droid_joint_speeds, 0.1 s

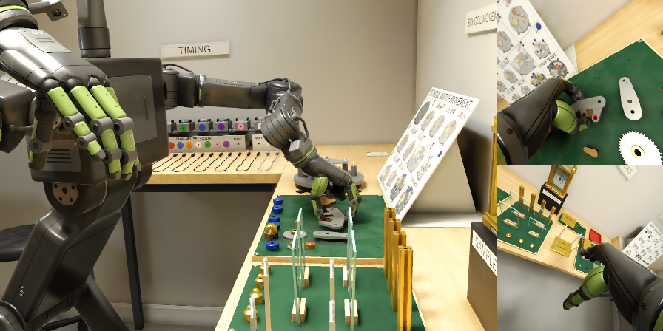R joints -17 80 59 115 87 -97 16, 350 -458 254, 0 0 -100, 100 0 0, 96, tips 15 -12 123, 21 106 124, 4 106 125, -13 107 122, -28 104 102. L joints 82 30 -96 108 43 -92 104, 504 108 16, 2 1 -100, -92 -40 -2, 38, tips 15 -20 124, 24 -70 125, 6 -75 125, -10 -40 62, -21 -40 56. Torso joints 427. Base. Camera 683 -835 344, -36 91 -21, 93 35 -5

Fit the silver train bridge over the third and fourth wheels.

[0.00, 0.00, 0.00, 0.00, 0.00, 0.00, 0.00, 0.00, 0.000, 0.000, 0.000, 0.000, 0.000, 0.000, 0.000, 0.000, 0.000, 0.000, 0.000, 0.000, 0.000, 0.000, 0.000, 0.04, 0.02, 0.04, 0.01, 0.05, -0.03, -0.04, 0.76, 0.000, 0.000, 0.000, 0.000, 0.000, 0.000, 0.000, 0.000, 0.000, 0.001, 0.000, -0.015, -0.004, 0.007, -0.010, 0.000, 0.000, 0.000, 0.00]
